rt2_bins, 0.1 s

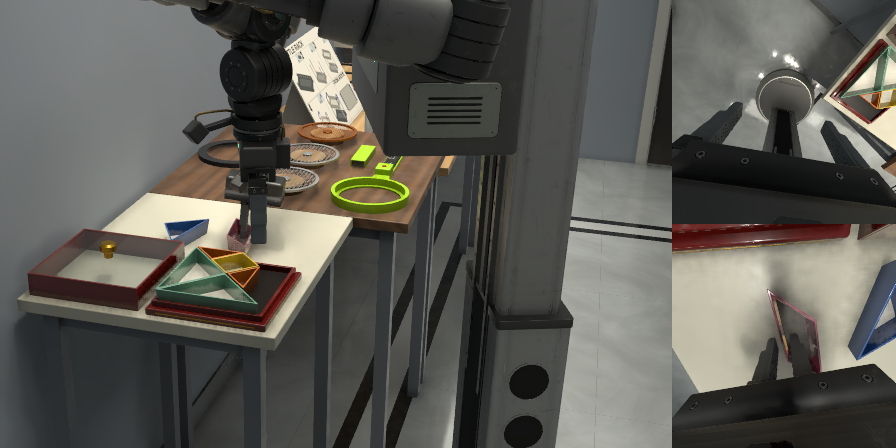R 290 -454 30, 10 -2 -99, 97 -21 10, 18. L 291 77 284, 0 0 -100, 0 -100 0, 110. Camera 327 1362 821, -10 -91 -39, -99 10 2

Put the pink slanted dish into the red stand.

0 128 128 128 129 127 127 255 128 128 128 128 128 128 0
